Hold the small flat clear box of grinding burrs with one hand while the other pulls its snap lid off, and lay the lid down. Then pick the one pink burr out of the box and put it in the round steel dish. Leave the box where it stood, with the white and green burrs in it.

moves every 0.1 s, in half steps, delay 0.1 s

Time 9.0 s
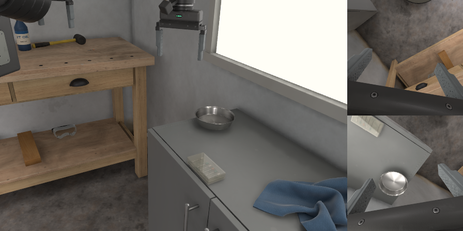C527 R506554450500600500404500528110e506457394 L400543497500600500404500528110e341445484

hold
R500504500 L500504500
R500512500e500512500 L500512500e500512500
R500526500e500526500 L500526500e500528500
R500540500e500542500 L498540500e498542500
R500552500e502550500 L500552500e500550502
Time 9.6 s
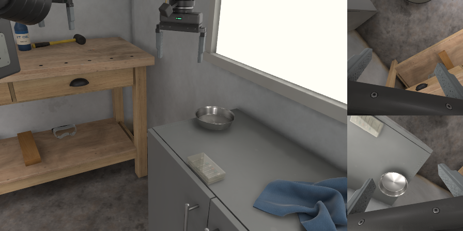C527 R506558450500600500404500528110e506461394 L400547497500600500404500528110e341450484

R498560500e504554503 L500560500e501554504
R498556500e502552502 L500556500e502552502
R500552500e502550502 L498554500e502550502
R500544500e500546500 L498546500e500546500
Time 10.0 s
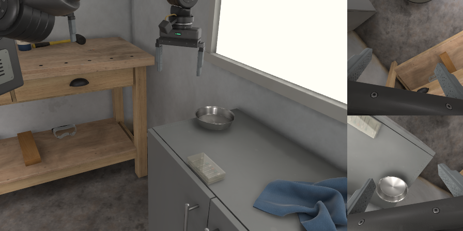C527 R506568450500600500404500528110e506471394 L400557497500600500404500528110e341460485

R500542500e500544500 L498542500e500544500
R498542500e500544500 L500542500e500544498
R500544500e500546500 L500544500e500546500
R500546500e500548500 L500548500e500548500
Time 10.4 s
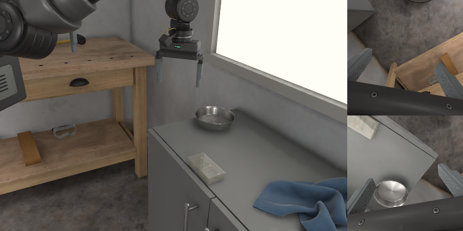C527 R506577450500600500404500528110e506480394 L400566497500600500404500528110e341468485

R500546500e500546500 L500546500e498546500
R498546500e500546500 L500546500e500546500
R498544500e500544500 L500544500e500544500
R500544500e500544500 L500544500e500544500
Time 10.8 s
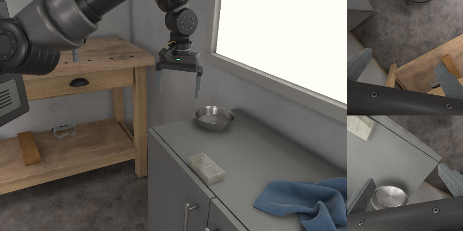C527 R506586450500600500404500528110e507488394 L400575497500600500404500528110e341477485

R500542500e500544500 L500542500e498544498
R500538500e496542497 L498536500e497542496
R500526500e495534495 L498526500e495532493
Le497518496
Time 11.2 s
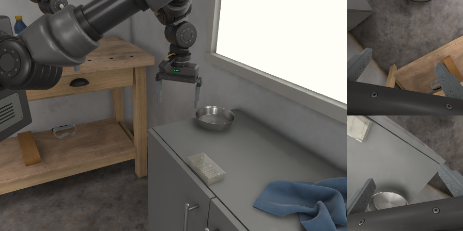C527 R506594450500600500404500528110e506496394 L400582497500600500404500528110e341485484

hold
hold
hold
hold
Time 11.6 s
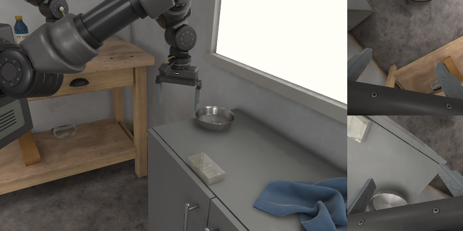C527 R506594450500600500404500528110e506497394 L400583497500600500404500528110e341485484

R500502498500500500497 L502502498
R506502487500494500500 L509504495494496497500
R514506474500486500493 L515506492487490492497
R524510459500478500500 L526510487479484489500
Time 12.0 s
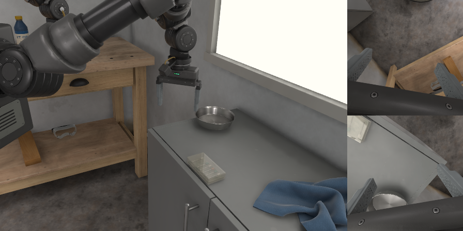C527 R507594449500600500403500525103e506498391 L401583497501600498404502526110e340487486

R529512447500472500494 L532514484476478485495
R535514436500468500500 L539516481472476484500
R538516430500464500495 L541516481470474482500
R540516431500464500500 L543516482468476482500
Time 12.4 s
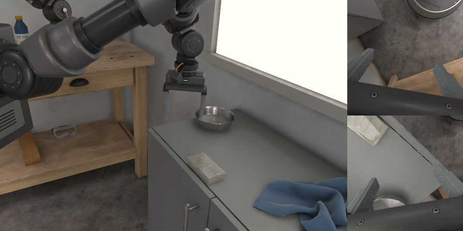C527 R512597438499600500400499507092e509502380 L407586494512598482402514511105e337495495

R542514431498464498494 L543516482468476482496
R540514431498464498500 L543514484470476482500
R540514429498464498494 L543514482470474482500
R540516429500464500500 L541514483470474482500
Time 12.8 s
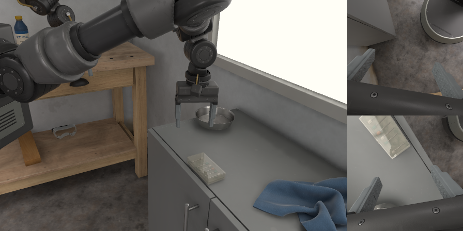C527 R520600425500600500402500483080e508505368 L415589490527590466404525491101e333507504

R540516429500464500495 L543512482468474482496
R540520431498464500500 L543512484468474482500
R537524436498466500500 L542512485470474482500
R526542453498474498500 L540512487472476482500
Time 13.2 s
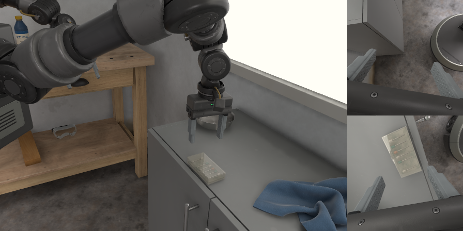C527 R528603412499600500408500460075e506506360 L423591487543578455410532469097e329521512

R516556472500484498500 L536510487474480484497
R506558489 L530508490478484487500
R503546496 L521506493483488490500
R500526500 L510502497491492495500
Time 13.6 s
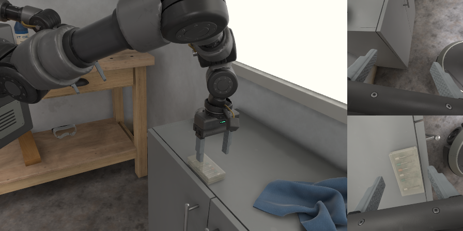C527 R531613407500600500413500451075e508511359 L430593485556566450418533453094e327532515

L502500498
hold
hold
hold
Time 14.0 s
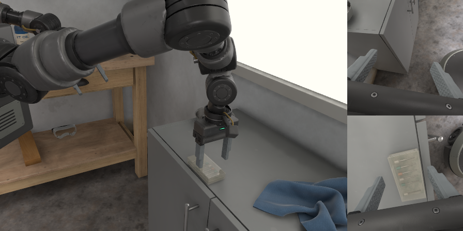C527 R530615407500600500413500451075e509512359 L431593484558564449420533450094e327534515

R498516500
R496532499
R494548499
R496548501
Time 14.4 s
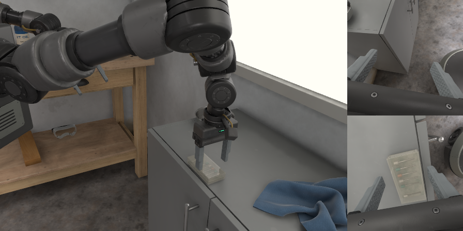C527 R530619407500600500413500451075e510515360 L431593484558564449420533450094e327534515

R498540500
R498528500
R498514500
R498506500
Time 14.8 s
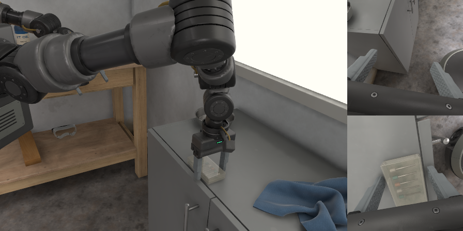C527 R530626407500600500413500451075e512519361 L431593484558564449420533450094e327534515

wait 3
R500502500
R500506500
R500508500
R500500500
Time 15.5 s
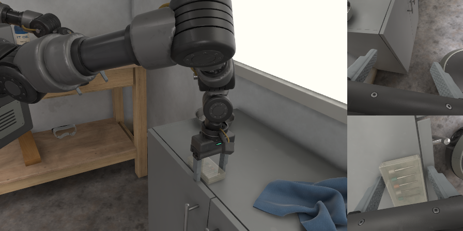C527 R530626407501600500413501451075e512519361 L431593484558564449420534450094e327534515

hold
hold
hold
hold
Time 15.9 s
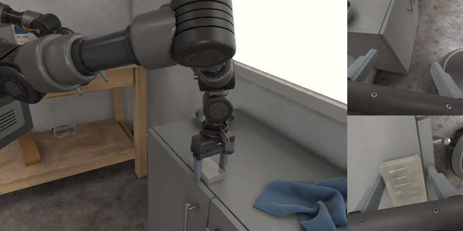C527 R530626407500600500413500451075e512519361 L431593484558564449420533450094e327534515

hold
R500500500500500500460
R500500500500500500460
R500500500500500500460
R500500500500500502460
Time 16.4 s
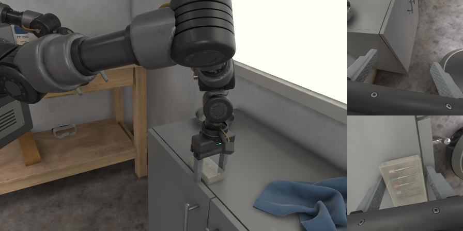C527 R529626407500600500413500451058e512519361 L431593484558564449420533450094e327534515

R502500500500500500460
R502502500500500502490
R498488502500500500490 L506500499496498497500
R495468505500500500490 L515502494493494495500
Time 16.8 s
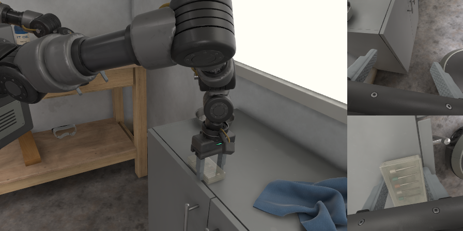C527 R530626407500600500413500451057e512519361 L431593484558563449420533450094e327534515

R492440513 L529504492485488492497
R489416521 L542508487479482489500
R479408538500492500500 L552508485476480487497
R466416558500484500500 L557510483474478484500
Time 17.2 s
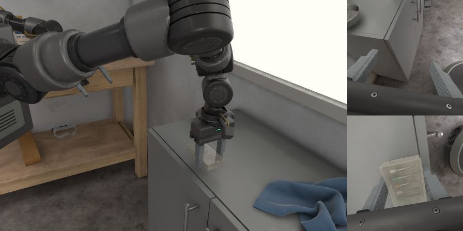C527 R528612411500600500413501450057e509512360 L438595482567553448428531439090e328544516

R455438579498472502500 L561508484472476482500
R449464592498466502500 L560510486472476482500
R445484598500460502500e515492583 L560508486472476482496
R444490599502460500500 L558508486472476484500
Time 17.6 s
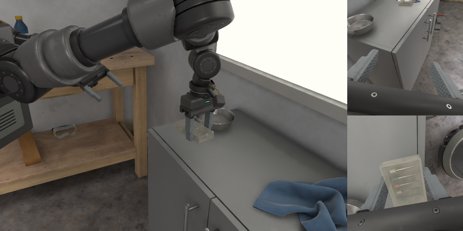C527 R519604427500600499425499433057e511509372 L450596479579536451441526423086e331559515

R442490601502460500500 L558508486470476484500
R442488603502460500500 L556508485472476482500
R442490603502458500500 L558510488472476482496
R444490605502458500500 L558510486472476482500
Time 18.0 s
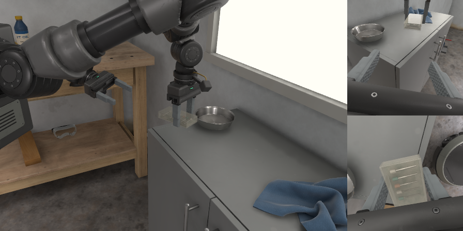C527 R508602446500600499445499416057e510503392 L461598477589519459456516412082e336575510

R444490599502460502500 L556508487472476484500
R449490594502462502500 L552506487474478484500
R457492579502468500500 L542506489480482487500
R468494560502476500500 L531506492483486490500
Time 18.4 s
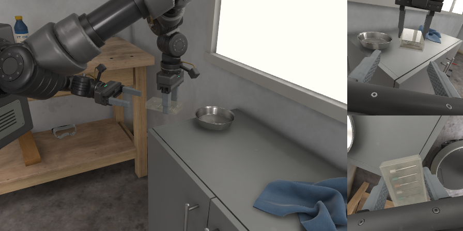C527 R498601463500600499468499405057e504498411 L471600475595504470470504405082e342589501

R479494538502486500500 L519504494489490494497
R490496517 L510502499494494497497
R497498506500498500500 L504498499500498500497
hold
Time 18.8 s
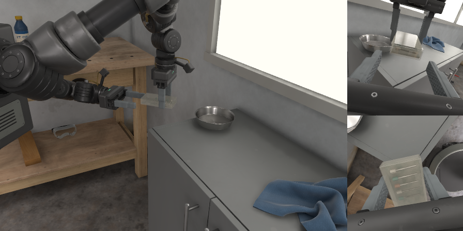C527 R495600468500600499474499403057e501497415 L474600474597500474474500403079e344592498

hold
L498500500
hold
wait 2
L515500496
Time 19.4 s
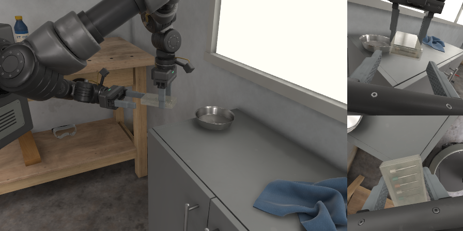C527 R495600468500600499474499403057e501497416 L474600474597500474474500403079e344592498

L532500490500500498497
L549498484
L554500485
L548500488
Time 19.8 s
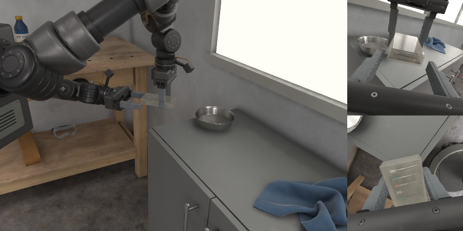C527 R495600468500600499474499403057e501497416 L481600472597500474474500403076e351592494

L536500491
R498498500 L521498493
L515498496
hold
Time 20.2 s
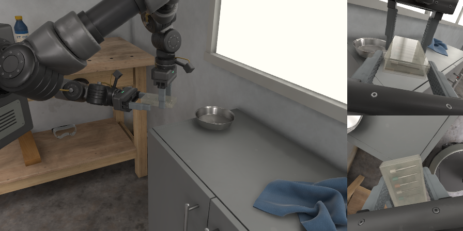C527 R495600468500600499474499403057e501497416 L487600470597500474474500403076e357591490

hold
hold
L498500500500500500460
L498500500500500500460
L500500500500500500460
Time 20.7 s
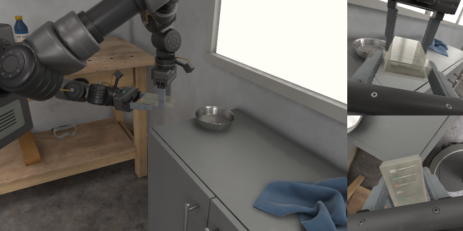C527 R495600468500600499474499403057e501497416 L487600470597500474474500403067e357591490

L500500500500500500460
L500500500500500500490
L500500500500500500490
L500500500500500500490
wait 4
R500500500502500500511
hold
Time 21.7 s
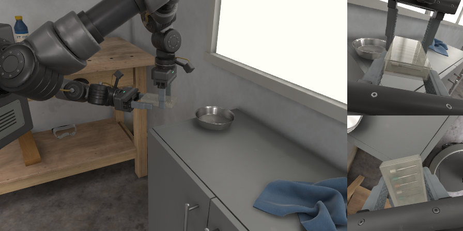C527 R495600468500600499474499403057e501497415 L487600470597500474474500403057e357591490

hold
R498498500
R498492500 L498498500
R498482500
